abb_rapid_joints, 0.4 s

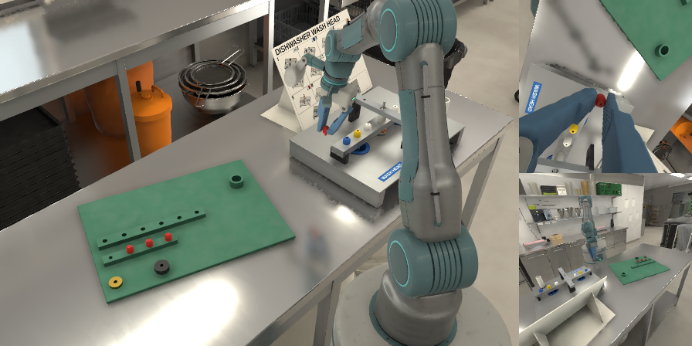R joints 13 27 100 7 48 43, 589 -108 207, 10 6 -99, 86 49 12, 16. Torso joints 278. Base. Camera -420 552 1041, 70 -32 -64, -42 -91 1
MoveAbsJ [13.0,27.1,99.5,6.5,48.5,43.3], vmax, fine, tool0;
g_MoveTo 15.9;
Set_torso [277.6];
Set_base [0.0,0.0,0.0];

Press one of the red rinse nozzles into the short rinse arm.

MoveAbsJ [22.7,31.8,91.0,7.2,53.4,32.3], vmax, fine, tool0;
g_MoveTo 0.0;
Set_base [0.0,0.1,0.0];
